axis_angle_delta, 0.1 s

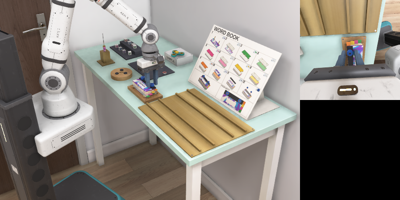R 365 -265 60, 0 0 -100, -97 26 0, 27. Base. Camera -637 -1232 810, 61 60 -51, 68 -73 -4

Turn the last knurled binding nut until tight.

position: 0.0 0.0 0.0; rotation: 0.00 0.00 1.00 29.5
base: 0.0 0.0 0.0
